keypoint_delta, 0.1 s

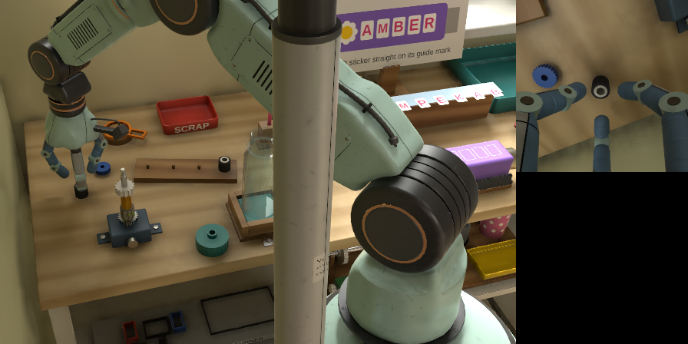R -288 834 929, 0 100 0, -66 0 -75, 39, tips 0 -27 146, 24 14 146, -24 14 146. Base. Camera 889, 3 66 75, 100 -5 0

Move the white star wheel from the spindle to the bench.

R510453491503500503498500496t500500500i500500500m500500500 B500500500
